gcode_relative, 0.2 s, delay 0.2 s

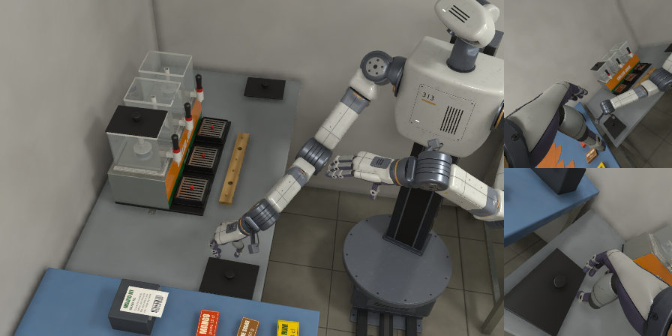R 662 -408 88, -2 -3 -100, 44 -90 2, 40, tips 15 19 125, 24 74 126, 6 74 125, -10 40 66, -22 39 59. L 573 -88 525, 0 -36 -93, 0 93 -36, 96, tips 15 12 123, 21 -106 124, 4 -106 125, -13 -107 122, -28 -104 102. Base. Camera 1471 165 1527, -59 -35 -73, -52 85 1

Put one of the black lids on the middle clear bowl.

T1 G91 G1 X4.0 Y2.7 Z-1.5 A0.4 B0.0 C-0.8 S40.4
